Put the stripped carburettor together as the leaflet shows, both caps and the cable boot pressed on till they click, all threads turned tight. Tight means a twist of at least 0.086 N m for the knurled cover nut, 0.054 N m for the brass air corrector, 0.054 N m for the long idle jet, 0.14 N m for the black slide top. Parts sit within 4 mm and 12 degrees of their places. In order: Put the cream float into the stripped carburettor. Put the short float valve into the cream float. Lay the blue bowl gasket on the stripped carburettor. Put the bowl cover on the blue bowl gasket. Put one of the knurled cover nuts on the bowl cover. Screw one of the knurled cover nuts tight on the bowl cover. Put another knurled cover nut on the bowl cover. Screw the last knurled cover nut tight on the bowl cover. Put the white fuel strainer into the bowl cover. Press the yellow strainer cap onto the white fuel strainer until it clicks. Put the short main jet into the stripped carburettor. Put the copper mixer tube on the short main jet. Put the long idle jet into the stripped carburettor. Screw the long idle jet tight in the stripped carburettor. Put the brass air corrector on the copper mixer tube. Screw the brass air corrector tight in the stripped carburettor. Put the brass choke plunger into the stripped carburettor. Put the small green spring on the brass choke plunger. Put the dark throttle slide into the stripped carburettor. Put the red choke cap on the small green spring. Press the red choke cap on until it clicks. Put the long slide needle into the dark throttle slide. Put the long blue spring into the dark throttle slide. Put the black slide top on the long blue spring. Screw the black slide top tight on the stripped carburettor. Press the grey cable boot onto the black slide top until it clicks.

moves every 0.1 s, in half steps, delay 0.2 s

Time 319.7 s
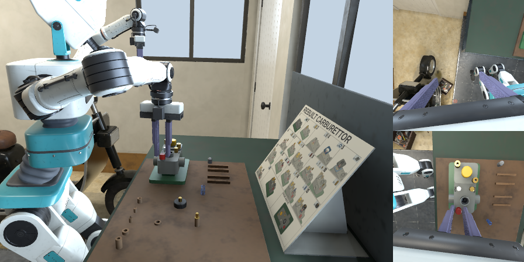C517 R473588466500600500599500483026e455515393 L429537612500600500522500402128e363504624

hold
R500500500500500500474
hold
hold
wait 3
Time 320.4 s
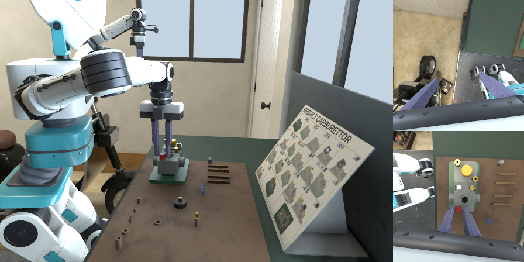C517 R473588466500600500599500484021e455515393 L429537612500600500522500402128e363504624

R500504500
R500508500
R500512500
R500518500
R499518498
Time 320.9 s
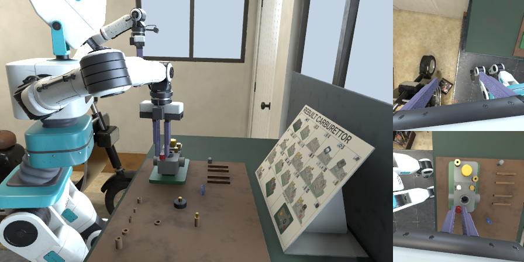C517 R473588466500600500599500483019e455515393 L428537612500600500522500402128e363504624

hold
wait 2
R499506498
R499496498e499492503
Re499492503
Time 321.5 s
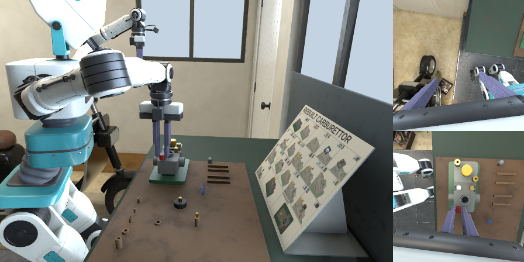C517 R473589466501600500599499483019e455515393 L428537612500600500522500402128e363504624

R499494498
hold
hold
R500498500
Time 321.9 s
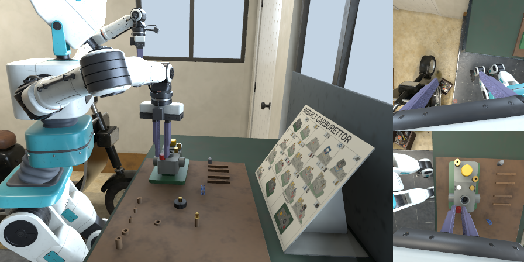C517 R473589466500600501599500484019e454515393 L429537612500600500522500402128e363504624

R500500500498500501510
R499500498498500501506
R499500498500500500500
hold
hold
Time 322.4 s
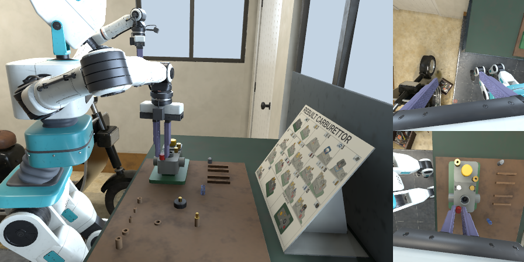C517 R473588466500600500599500483028e455514393 L429537612500600500522500402128e363504624

hold
hold
hold
hold
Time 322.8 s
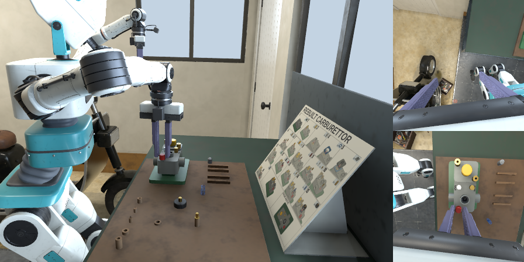C517 R473588466500600500599500483025e455515393 L429537612500600500522500402128e363504624

R500490500
R503478497500498500493
R514472475500486500500
R524476452500474500500
R530490435500468500500
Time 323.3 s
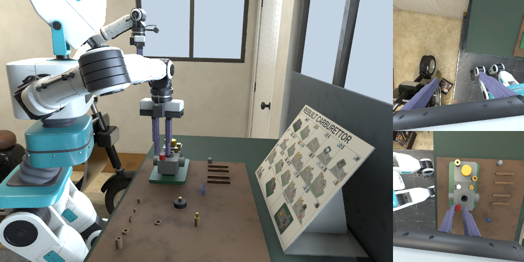C517 R474584464500600500599500488018e453514391 L429537612500600500522500402128e363504624

R535506424500464500500
R538514421498464501500e466524457
R537518423497464499500e469520465
R537520425499464498500e470524467
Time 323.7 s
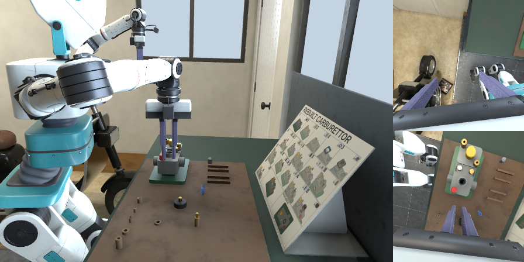C517 R482585447499600501599500514018e446519381 L429537612500600500522500402128e363504624

R537522423500464500500e472522472
R537524423498462501500
R537524425497462499500
R535526424499464498500
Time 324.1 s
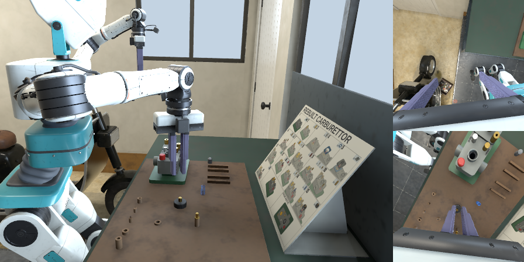C517 R490589430499600501591500542018e439525375 L429537612500600500522500402128e363504624

R535526424499464498500
R534526427497464499500
R534524433497466499500
R526520447500474500500
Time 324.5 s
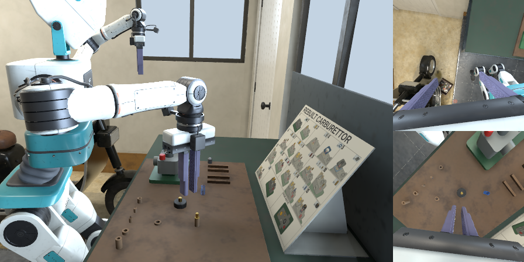C517 R498595414500600500576500565018e436529371 L429537612500600500522500402128e363504624

R518514463500482500500
R510506481499490498500
hold
R500500500
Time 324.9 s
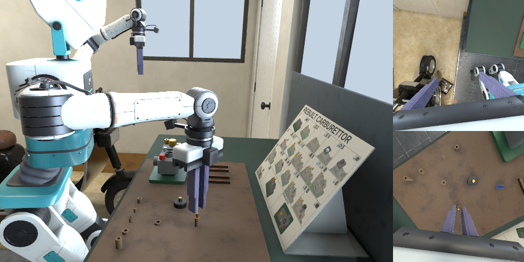C517 R502598405500600501565500576018e435530371 L429537612500600500522500402128e363504624

hold
R500502500
R500516500
R500528500
R500520500
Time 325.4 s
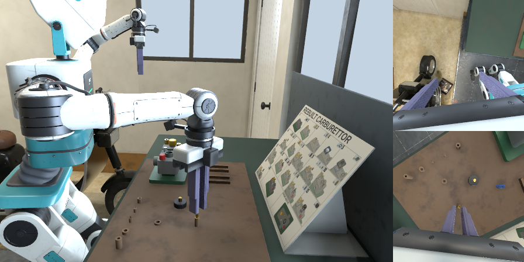C517 R502599405500600500565500576018e435531371 L429537612500600500522500402128e363504624

R501506502
hold
R500500500
R500500500500500500495
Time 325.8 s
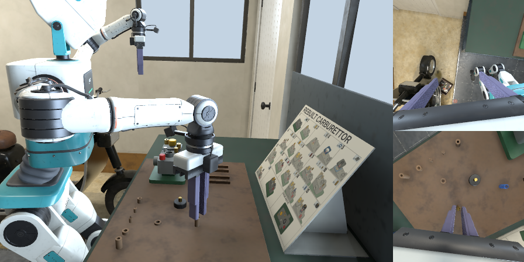C517 R502603405500600500565500576018e435531371 L429537612500600500522500402128e363504624

hold
hold
R500500500500500500496
hold
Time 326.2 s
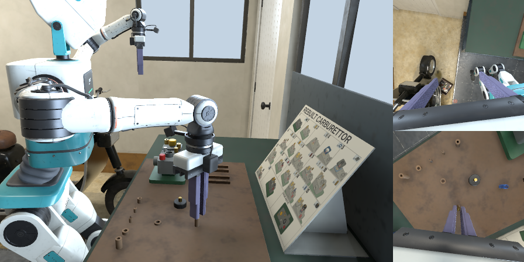C517 R502603405500600500565500576013e435531371 L429537612500600500522500402128e363504624

R500500500500500500497
hold
hold
hold
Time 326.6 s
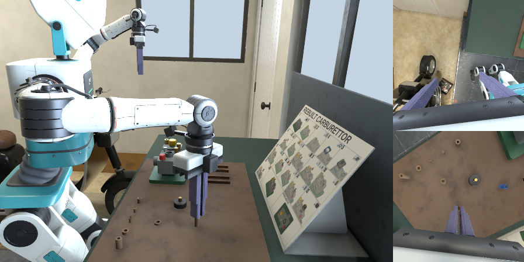C517 R502603405500600500565500576007e435531371 L429537612500600500522500402128e363504624

hold
R500476500
R500452504
R492444523e504480505
R482446548500498500500
R477452567500496500500
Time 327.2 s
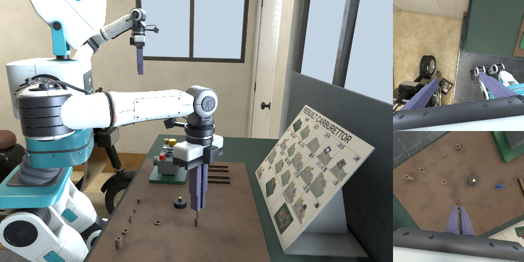C517 R501594407500600500565500576007e435529371 L429537612500600500522500402128e363504624

R471460580
R469468585498498501500
R470474587501496502500
R470476589e528472528
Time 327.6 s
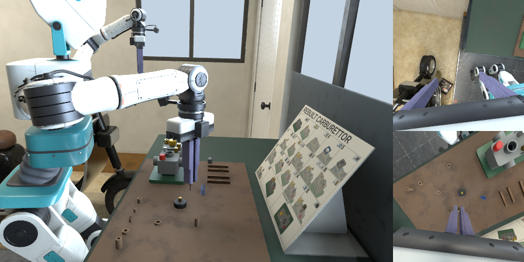C517 R495585424501600499564500577007e439525374 L429537612500600500522500402128e363504624

R468480590501498502500e529468531
R468480590500498500500
R468482590
R467486590503496501500
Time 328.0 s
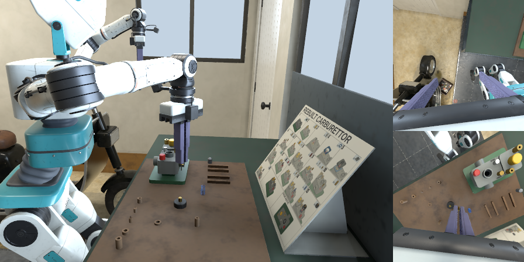C517 R488580444500600499562500578007e446519382 L429537612500600500522500402128e363504624

R468490590
R470496587500498500500e533470556
R472500582500498500500
R479506562
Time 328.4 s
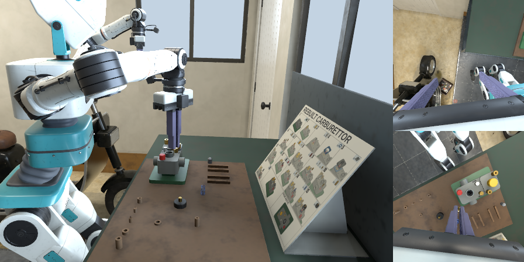C517 R481578464500600499561500580007e455513394 L429537612500600500522500402128e363504624

R487512537503498501500
R494510517
hold
hold
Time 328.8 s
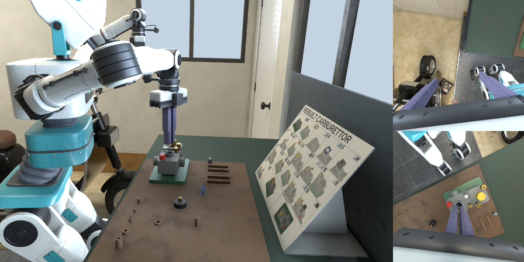C517 R478580474500600500560500580007e459511401 L429537612500600500522500402128e363504624

hold
hold
R500510500
R500520500
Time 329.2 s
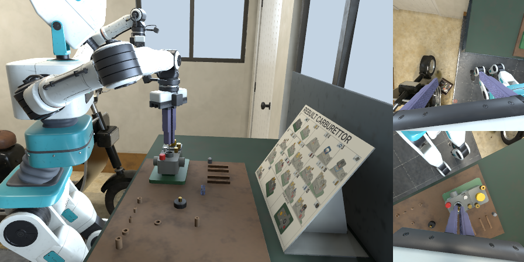C517 R478580474500600500560500580007e458511401 L429537612500600500522500402128e363504624

R499524498
R500524500
R500522500
R500520500
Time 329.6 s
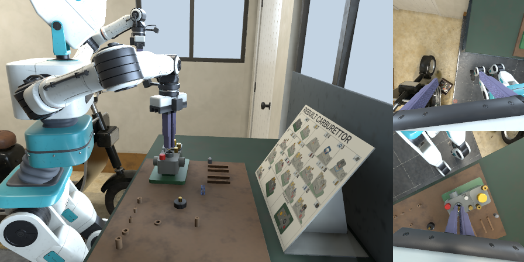C517 R478585474500600500560500580007e459514401 L429537612500600500522500402128e363504624

hold
R500504500
hold
R500500500
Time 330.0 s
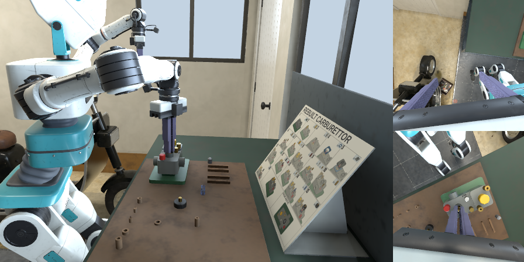C517 R478587474500600500560500580007e460515401 L429537612500600500522500402128e363504624

R500500500500500500507
hold
hold
hold
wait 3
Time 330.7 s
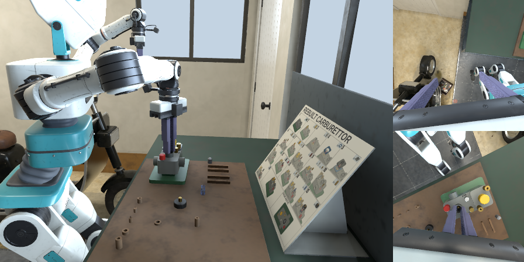C517 R478587474500600500560500580014e460515401 L429537612500600500522500402128e363504624

hold
R508482493500492500500
R519468482500484500509
R537482462500476500500
R552504447500468500500e487514471
R558522441500464500500e487516471
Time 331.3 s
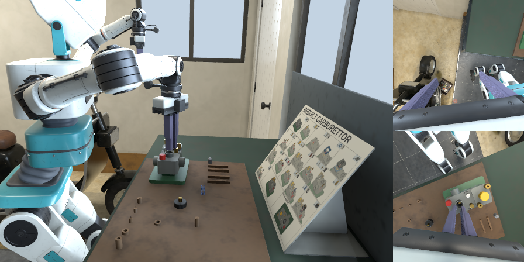C517 R482583469500600500550500587023e458515398 L429537612500600500522500402128e363504624

R557530443500464500500e490522474
R555536444499464498500
R555540444499464498500
R552542445499464498500
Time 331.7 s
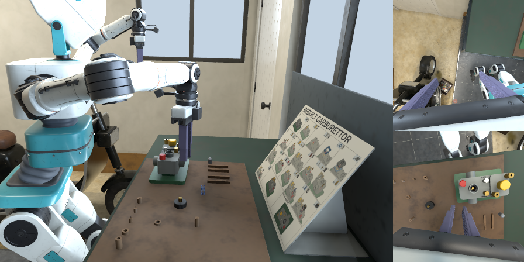C517 R495589456500600501524499597023e456520392 L429537612500600500522500402128e363504624

R548542451499466498500
R536536465497474499500
R524528478497482499500
R511516489499490498500
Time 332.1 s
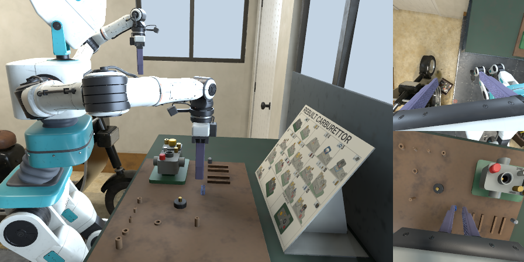C517 R505598446499600500500500600023e455525390 L429537612500600500522500402128e363504624

hold
hold
hold
hold
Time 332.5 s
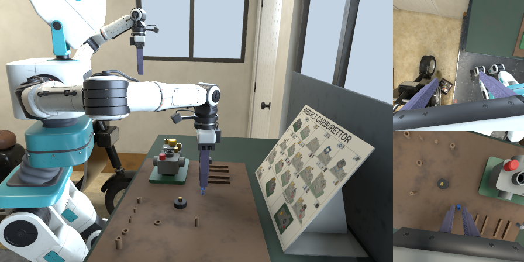C517 R506600444500600500495500600023e455526390 L429537612500600500522500402128e363504624

hold
R501516502
R501528502
R500522500
hold
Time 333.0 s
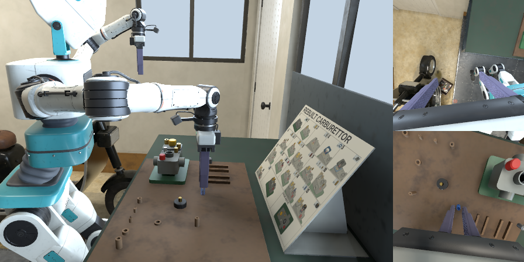C517 R506604445500600500495500600023e456527390 L429537612500600500522500402128e363504624

hold
R500500500500500500496
R500500500
hold
R500500500500500500496
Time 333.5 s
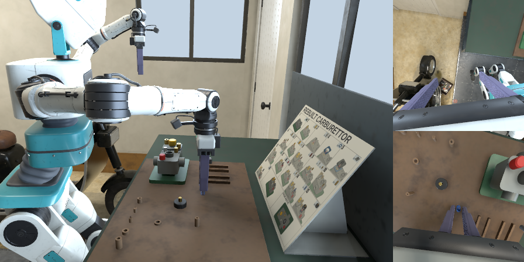C517 R506605444500600500496500600023e456528390 L429537612500600500522500402128e363504624

hold
R500500500500500500496
hold
R500500500500500500497
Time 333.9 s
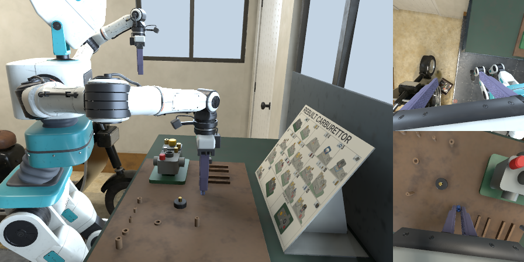C517 R506605444500600500496500600013e456528390 L429537612500600500522500402128e363504624

hold
R500500500500500500497
R500500500500500500497
R500500500500500500497
R500500500500500500497
R500500500500500500497
R500500500500500500497
R498496501500500500497
R497476503500496500497
R493454509500492500497
R477438524500488500497
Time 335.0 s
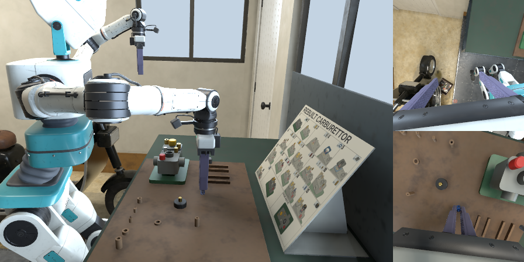C517 R506602445500600500494500600012e456527390 L429537612500600500522500402128e363504624

R461430539500484500497e499466509
R451434549501484502497e501464513
R445446556501484502497
R440456562500482500497
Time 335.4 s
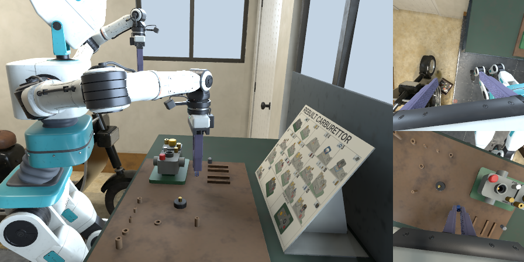C517 R498588453500600500484500599012e455521391 L429537612500600500522500402128e363504624

R439464563500484500497
R437474563501484502497
R440484560501484502497
R455500545501488502497
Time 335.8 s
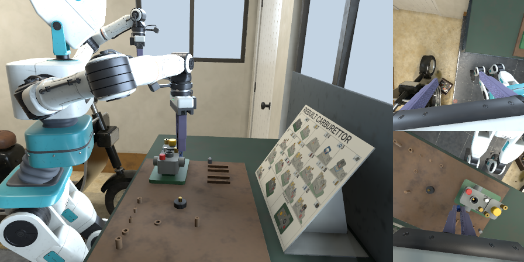C517 R485580467501600500471500596012e457516396 L429537612500600500522500402128e363504624

R472512528501492502497e507492519
R487512511501496502497
R497504503500500500497
R500502500500500500505
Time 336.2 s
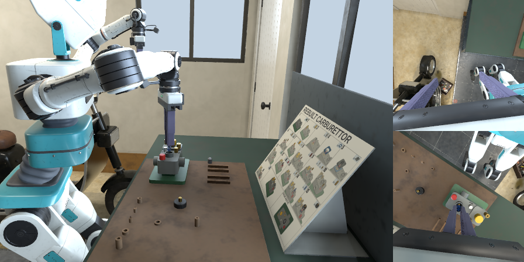C517 R478581473500600500464500593012e459514401 L429537612500600500522500402128e363504624

hold
R500502500
R500512500
R500524500
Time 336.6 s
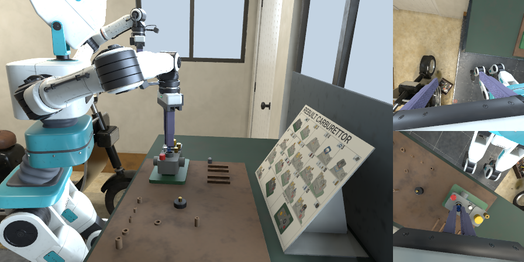C517 R478581474500600500464500593012e459514401 L429537612500600500522500402128e363504624

R500528500
R500524500
R500514500
hold
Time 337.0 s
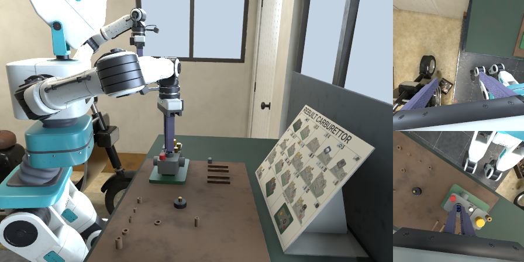C517 R478586474500600500464500593012e460516401 L429537612500600500522500402128e363504624

hold
R500500500
R500500500500500500510
R500500500500500500507
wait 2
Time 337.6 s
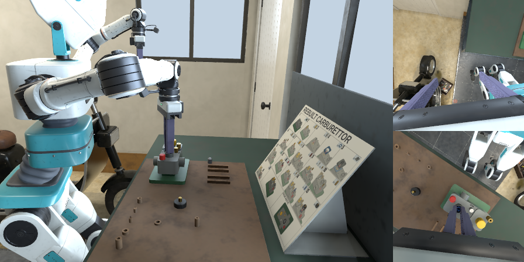C517 R478587474500600500464500593020e460517401 L429537612500600500522500402128e363504624

hold
hold
R504482488
R508466471
R515478440500502500500
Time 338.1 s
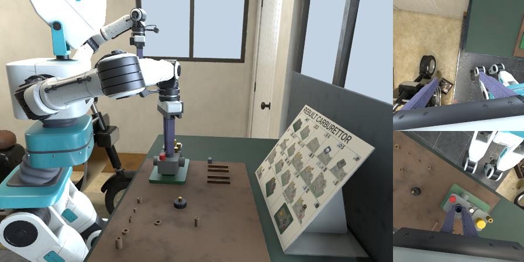C517 R478586473500600500464500593019e460516400 L429537612500600500522500402128e363504624

R523502416
R526520406500502500500e457524433
R524530407500502500500e454526438
R523536410e456528447
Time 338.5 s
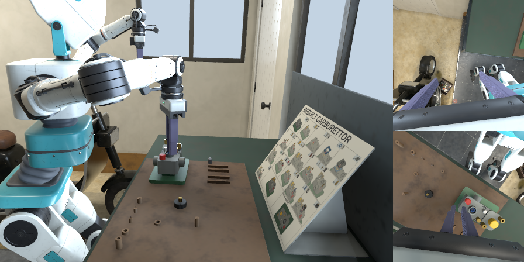C517 R483585456500600500466500594019e452520387 L429537612500600500522500402128e363504624

R523540411498502501500
R523544416
R520548424
R515544445499502498500
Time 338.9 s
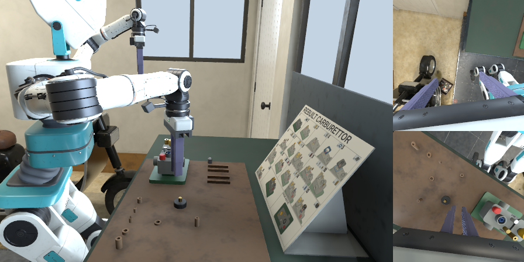C517 R488594436500600501467499594019e442527376 L429537612500600500522500402128e363504624

R509536469
R504518488
R501504497
hold
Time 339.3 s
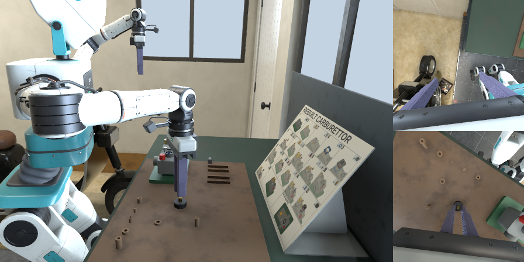C517 R490601428500600501467500595019e438530373 L429537612500600500522500402128e363504624

hold
hold
hold
R501500502
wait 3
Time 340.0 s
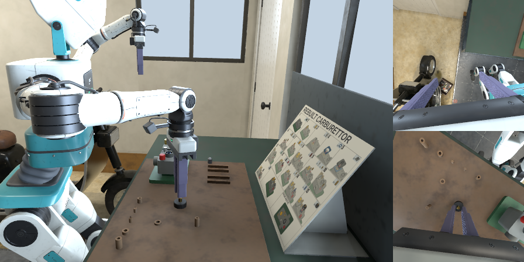C517 R490601428500600500467500595019e438530373 L429537612500600500522500402128e363504624

R500510500
R500518500
R499520498
R498518501
R498510501
